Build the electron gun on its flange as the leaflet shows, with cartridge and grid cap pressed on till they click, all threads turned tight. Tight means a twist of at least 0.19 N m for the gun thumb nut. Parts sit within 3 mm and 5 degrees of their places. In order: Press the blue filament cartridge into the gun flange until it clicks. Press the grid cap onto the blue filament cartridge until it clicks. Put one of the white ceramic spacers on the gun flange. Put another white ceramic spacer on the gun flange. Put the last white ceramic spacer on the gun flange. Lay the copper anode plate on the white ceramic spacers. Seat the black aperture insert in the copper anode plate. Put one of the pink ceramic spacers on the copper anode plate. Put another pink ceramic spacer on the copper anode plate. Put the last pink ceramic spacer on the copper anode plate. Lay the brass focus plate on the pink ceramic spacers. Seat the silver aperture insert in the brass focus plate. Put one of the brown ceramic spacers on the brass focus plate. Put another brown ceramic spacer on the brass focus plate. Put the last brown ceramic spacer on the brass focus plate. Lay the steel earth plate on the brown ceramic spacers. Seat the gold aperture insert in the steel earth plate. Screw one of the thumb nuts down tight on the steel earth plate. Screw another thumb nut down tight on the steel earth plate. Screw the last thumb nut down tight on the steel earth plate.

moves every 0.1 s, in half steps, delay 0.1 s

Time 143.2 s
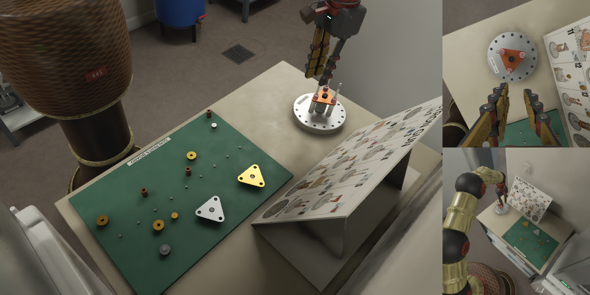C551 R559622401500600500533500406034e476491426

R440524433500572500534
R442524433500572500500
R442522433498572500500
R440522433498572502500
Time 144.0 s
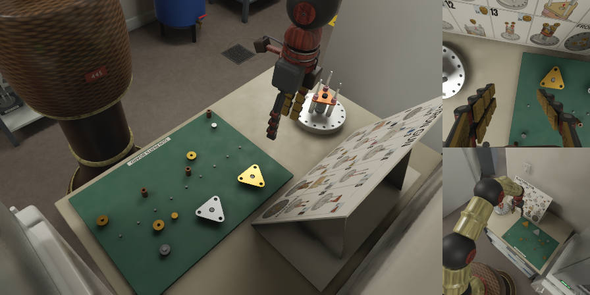C551 R535633371500600500431500428072e467492408

R442528435498570500500
R446534439500564500500
R460542455500546500500
R475546472498526500500
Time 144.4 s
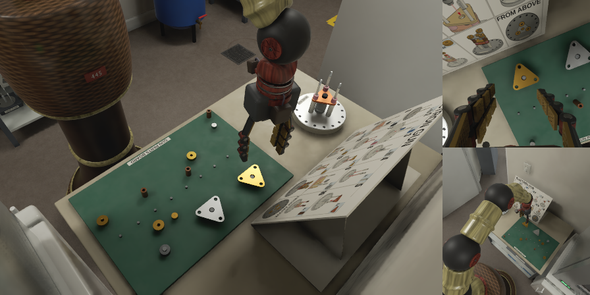C551 R524641357500600501405500470072e463497399

R487540489
R494526499
R496510500
hold
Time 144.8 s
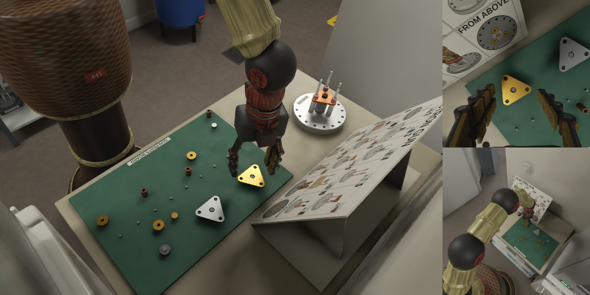C551 R522649355500600500403500477072e464501397

hold
hold
R496514502
R496532502
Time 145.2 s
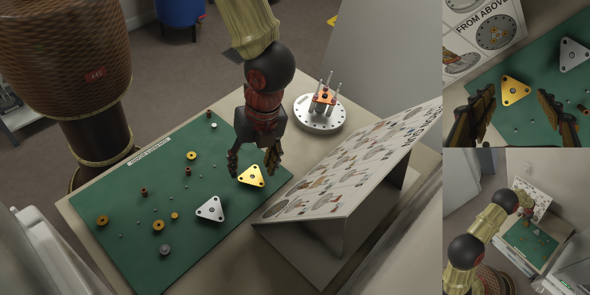C551 R522649355500600500403500477072e465502397

R496534502
R498522500
R498508502
R496500502
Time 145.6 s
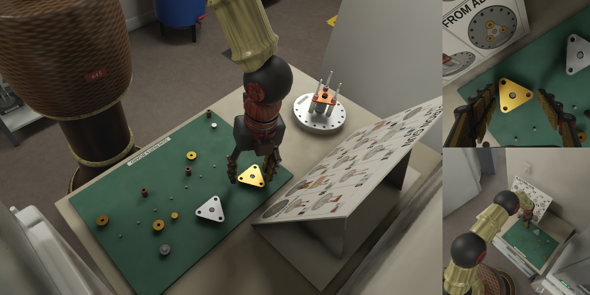C551 R522656355500600500403500477072e466506396

hold
R496496500500500500460
R498498500500500500460
R498498500500500500460
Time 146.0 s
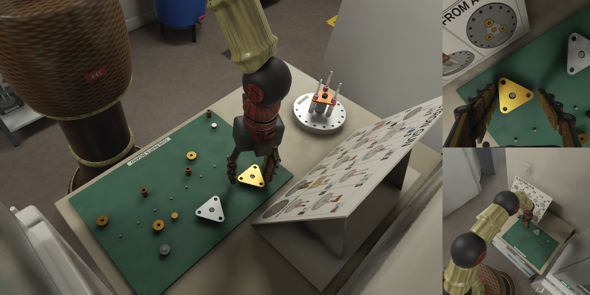C551 R521656355500600500403500477072e466506396

hold
hold
R496496500500500500460
R496496500500500500460
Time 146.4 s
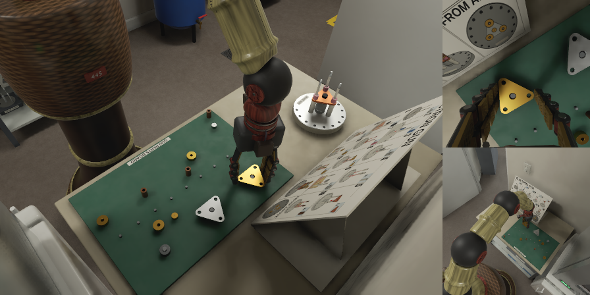C551 R522656355500600500403500477059e466507396

R498496500500500500490
R498496500500500500490
R498496500500500498490
hold
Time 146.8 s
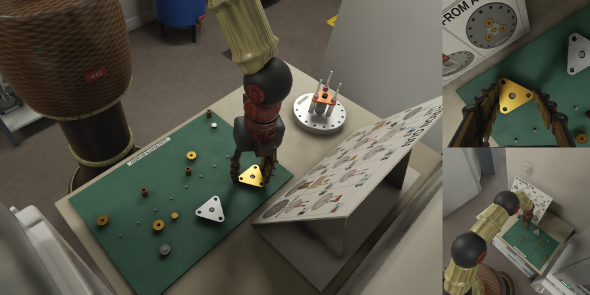C551 R522656355500600500403499477058e466507396

hold
hold
hold
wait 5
R500478500
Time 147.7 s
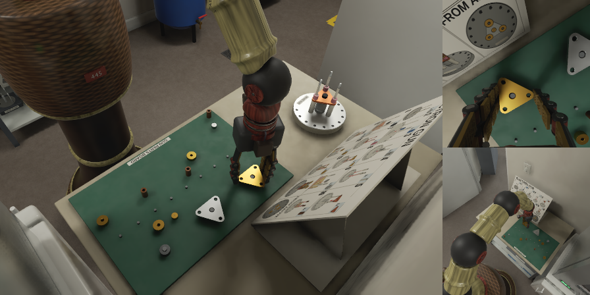C551 R522656355500600500403500477058e466507396

R502458504
R511434515500500500500
R521422530
R538424545
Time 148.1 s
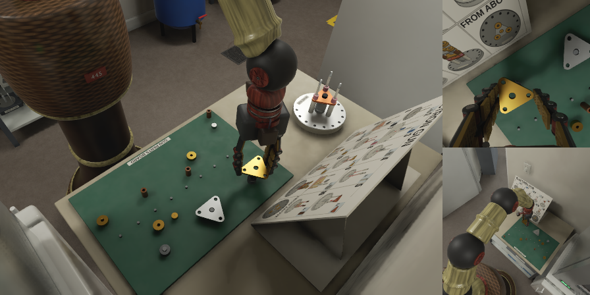C551 R525645358500600499403500477058e465498400

R549438558
R558452565502498500500
R562460567
R561466571502498500500
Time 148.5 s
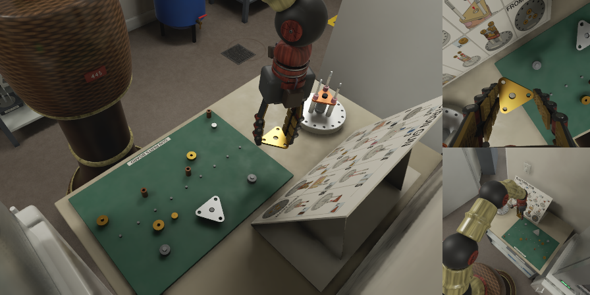C551 R537634372500600500403500476058e469493410

R559468573
R559466571
R559468571
R561470571500498500500
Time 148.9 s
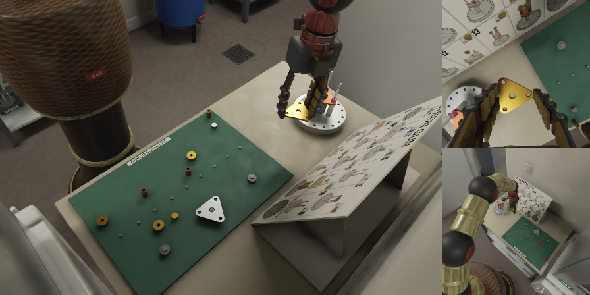C551 R549628386500600500403500475058e472492417

R563470571
R561468571
R558468569
R550472562502498498500
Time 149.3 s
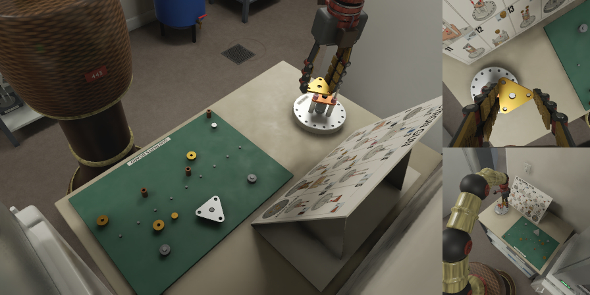C551 R563623402499600500403499474058e478494426

R543480552
R529498538
R520516524
R507524511
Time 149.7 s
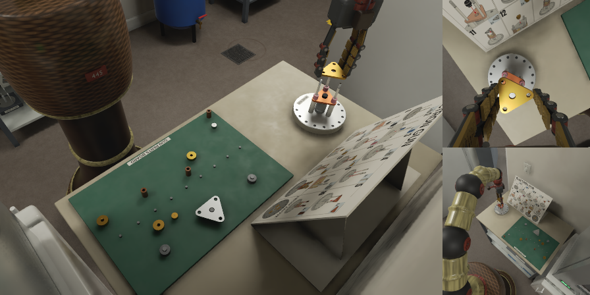C551 R572621412499600500404499474058e482497432

R500520504
R494508501
R494498501
hold
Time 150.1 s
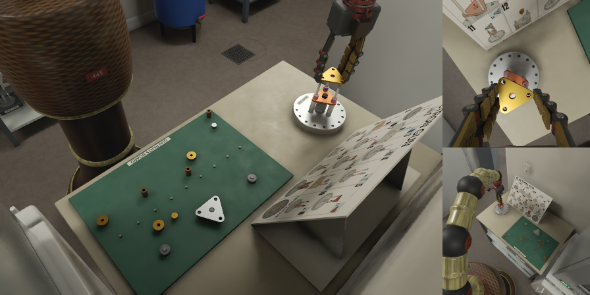C551 R573625413500600500404500474058e484500432

hold
R498498500
R498502500
R496504500
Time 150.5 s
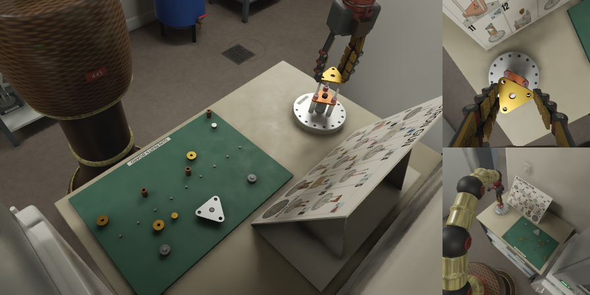C551 R573626413500600500404500474058e484501432

R496504500
R496504500
R496506500
R496506500
